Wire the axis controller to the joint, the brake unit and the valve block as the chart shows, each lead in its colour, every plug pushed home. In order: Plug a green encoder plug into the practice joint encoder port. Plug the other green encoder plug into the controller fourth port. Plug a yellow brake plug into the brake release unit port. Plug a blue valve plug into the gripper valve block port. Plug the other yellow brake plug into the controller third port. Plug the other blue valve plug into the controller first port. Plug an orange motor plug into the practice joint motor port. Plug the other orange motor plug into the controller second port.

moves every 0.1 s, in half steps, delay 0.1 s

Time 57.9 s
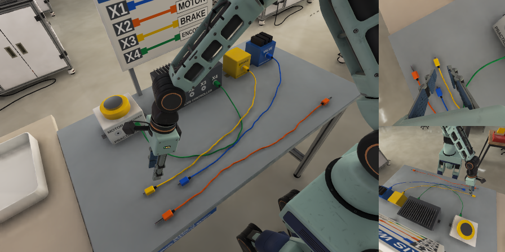C549 R460637325469594486459500591036e549518351

R482500481
hold
hold
hold
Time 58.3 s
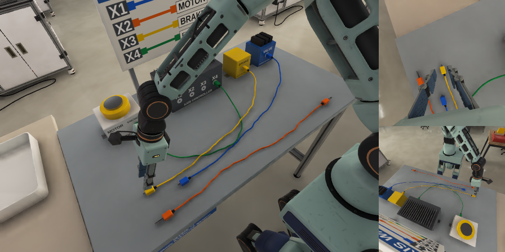C549 R456638319470594484454500589036e545520350

R501528499500496500500e489516509
R500554497500494500500e476530513
R499560499500494500500e473532511
R500550500
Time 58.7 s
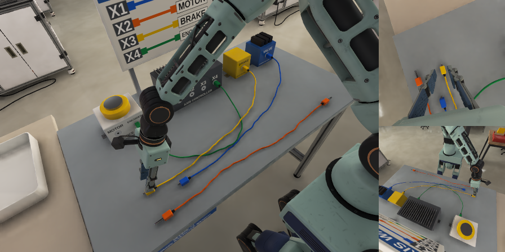C549 R456643319470594484452500588036e542524352

R500542500501498501500
R500534500
R500520500500500500500
hold
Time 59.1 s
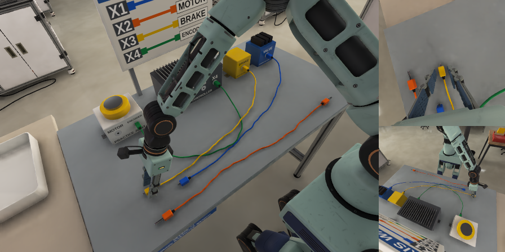C549 R455653319470594483450500587036e537528352

hold
hold
hold
R500500500500500500464
hold
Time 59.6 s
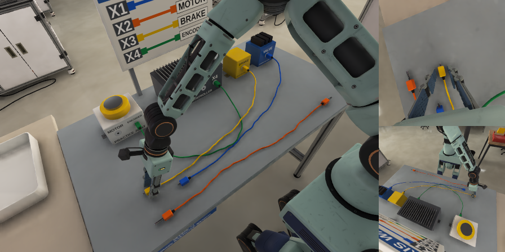C549 R456654319470594483451500587036e537529352

hold
hold
hold
hold
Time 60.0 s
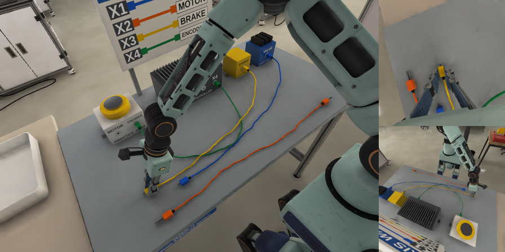C549 R456654319470594483451500587017e537529352

hold
hold
R507474510500506500500
R518448525500512500500
